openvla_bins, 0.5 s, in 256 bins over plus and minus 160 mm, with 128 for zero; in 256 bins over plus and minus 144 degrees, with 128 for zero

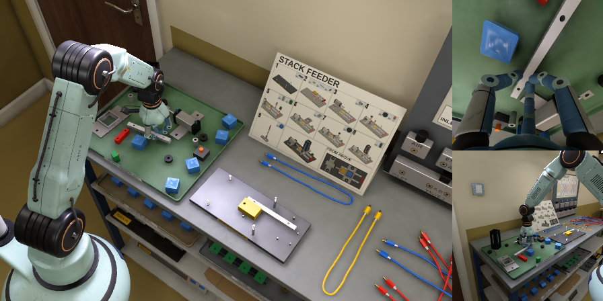R -229 -58 1522, 0 60 80, 49 -70 52, 7, tips 0 -17 147, 6 7 144, -4 7 144. Base. Camera 2104, -1 -60 -80

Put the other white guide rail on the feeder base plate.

175 136 58 128 129 129 13 128 128 128 128 128 128 128 128 128 128 128 128
